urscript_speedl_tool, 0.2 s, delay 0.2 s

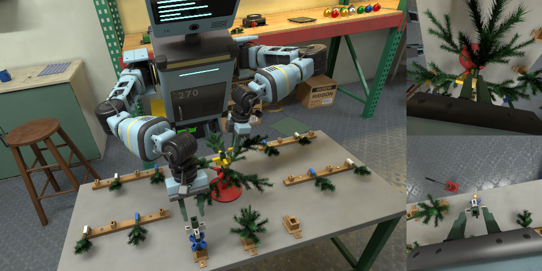R -79 558 430, 7 97 -23, -96 0 -29, 38. L 70 553 722, -18 98 -5, 24 0 -97, 11. Base. Camera 769, -5 56 83, 100 9 0

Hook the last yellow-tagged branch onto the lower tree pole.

speedl(in_tool([0.001, 0.000, 0.004, 0.00, 0.00, 0.00]), a=5) # right
rq_move(167) # right
speedl(in_tool([0.000, 0.000, 0.000, 0.00, 0.00, 0.00]), a=5) # left
rq_move(255) # left
set_base([0.000, 0.000, 0.00])
